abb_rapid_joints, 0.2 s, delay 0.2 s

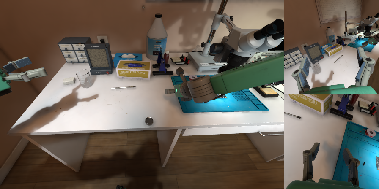R joints 111 24 47 112 34 46 105, 586 -113 84, 70 21 -68, 29 -96 0, 67. L joints 119 110 62 140 83 11 4, 427 375 294, 84 -53 -7, -53 -85 6, 116. Torso joints 232. Base. Camera 124 10 489, 71 7 -70, 9 -100 0
T_ROB_R: MoveAbsJ [110.7,24.3,47.4,112.4,33.6,46.4,105.3], vmax, fine, tool0;
T_ROB_R: g_MoveTo 66.9;
T_ROB_L: MoveAbsJ [119.0,109.7,62.2,140.1,83.0,11.1,4.0], vmax, fine, tool0;
T_ROB_L: g_MoveTo 116.0;
Set_torso [231.6];
Set_base [0.0,0.0,0.0];

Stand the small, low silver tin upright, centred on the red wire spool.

T_ROB_R: MoveAbsJ [109.7,21.2,49.3,122.1,27.6,49.9,107.9], vmax, fine, tool0;
T_ROB_L: MoveAbsJ [119.1,109.7,62.2,140.1,82.9,11.1,4.2], vmax, fine, tool0;
Set_base [0.0,0.1,0.0];
